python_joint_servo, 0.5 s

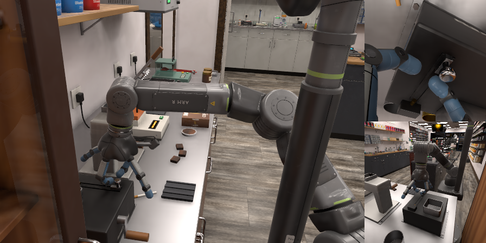R joints -33 47 75 73 134 -83 121, 159 565 116, 0 15 -99, -94 34 5, 18, tips 0 -17 133, 114 0 129, 0 17 133, -114 0 129. Camera -464 297 596, 90 13 -41, 16 -99 4
arm.servo_j([-0.584, 0.815, 1.312, 1.273, 2.331, -1.442, 2.116])
arm.gripper.move(0.018)
arm.move_thumb(0.000, -0.017, 0.133)
arm.move_index(0.114, 0.000, 0.129)
arm.move_middle(0.000, 0.017, 0.133)
arm.move_ring(-0.114, 0.000, 0.129)

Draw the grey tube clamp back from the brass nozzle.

arm.servo_j([-0.520, 0.800, 1.353, 1.345, 2.334, -1.423, 2.133])
arm.move_middle(0.000, 0.016, 0.133)
